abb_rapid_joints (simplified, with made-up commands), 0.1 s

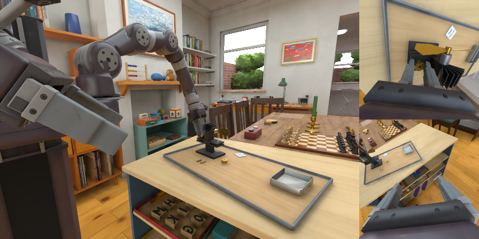R joints -20 -1 44 119 123 41 21, 371 52 277, 36 70 -62, 88 -47 -3, 94. L joints 92 57 14 76 32 44 138, 124 642 98, 37 -8 -92, 90 -23 38, 27. Torso joints 747. Base. Camera 586 -56 326, -65 74 -18, 76 65 -3
T_ROB_R: MoveAbsJ [-19.6,-1.3,44.0,119.4,123.3,40.5,21.2], v10, fine, tool0;
T_ROB_R: g_MoveTo 94.0;
T_ROB_L: MoveAbsJ [92.3,57.2,14.0,76.0,32.2,43.6,137.9], v10, fine, tool0;
T_ROB_L: g_MoveTo 26.6;
Set_torso [746.9];
Set_base [0.0,0.0,0.0];

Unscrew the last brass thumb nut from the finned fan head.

T_ROB_L: MoveAbsJ [92.3,57.1,14.0,76.3,32.2,43.4,139.9], v20, fine, tool0;
T_ROB_L: g_MoveTo 33.6;
Set_base [0.0,-0.2,0.0];
